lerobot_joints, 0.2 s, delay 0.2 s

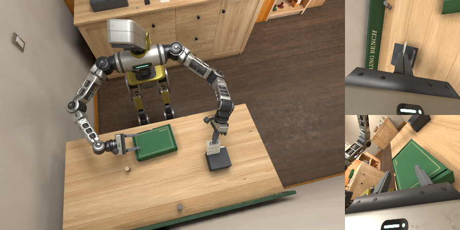R joints 72 47 -76 74 -33 67 -54, 516 -122 130, -5 94 -34, 87 -13 -48, 64. L joints 72 43 -42 72 72 -81 -78, 634 289 193, 54 -32 -78, -82 2 -57, 0. Torso joints 379. Base. Camera 873 43 1132, -43 6 -90, 23 97 -4
{"right_j1.pos": 71.7, "right_j2.pos": 46.7, "right_j3.pos": -75.7, "right_j4.pos": 73.9, "right_j5.pos": -32.6, "right_j6.pos": 67.3, "right_j7.pos": -54.1, "right_grip.pos": 58, "left_j1.pos": 72.1, "left_j2.pos": 42.6, "left_j3.pos": -41.5, "left_j4.pos": 72.4, "left_j5.pos": 72.0, "left_j6.pos": -80.9, "left_j7.pos": -78.5, "left_grip.pos": 0, "t1.pos": 378.8, "forward.pos": 0.0, "left.pos": 0.0, "turn_left.pos": 0.0}

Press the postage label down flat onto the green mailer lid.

{"right_j1.pos": 81.5, "right_j2.pos": 40.0, "right_j3.pos": -83.7, "right_j4.pos": 64.2, "right_j5.pos": -36.0, "right_j6.pos": 72.4, "right_j7.pos": -27.3, "right_grip.pos": 21, "left_j1.pos": 72.9, "left_j2.pos": 37.4, "left_j3.pos": -46.6, "left_j4.pos": 89.3, "left_j5.pos": 65.8, "left_j6.pos": -83.9, "left_j7.pos": -55.9, "left_grip.pos": 0, "t1.pos": 379.1, "forward.pos": 0.0, "left.pos": 0.0, "turn_left.pos": 0.0}
